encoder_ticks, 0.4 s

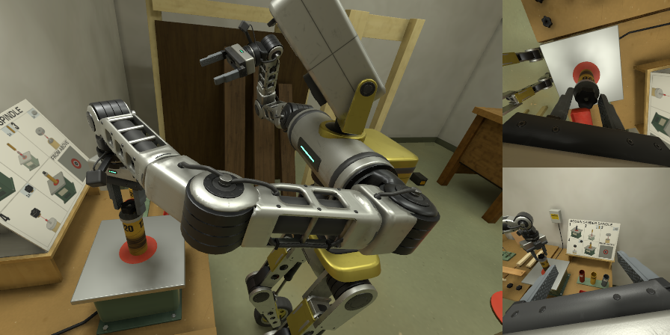R joints 5 74 67 140 -84 90 18, 312 -324 545, 92 20 -34, 28 -93 23, 110. L joints 98 4 -88 61 -84 96 122, 515 -9 305, 0 0 -100, 91 -42 0, 46. Torso joints 424. Base. Camera 375 458 695, -23 -82 -52, -97 21 10
2107,2894,2811,3639,1095,3069,2249,110,3167,2091,1042,2739,1098,3139,3439,46,424,0,0,2048

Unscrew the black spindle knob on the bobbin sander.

2107,2894,2811,3639,1095,3069,2249,110,3160,2092,1054,2744,1083,3145,2876,46,424,0,0,2048
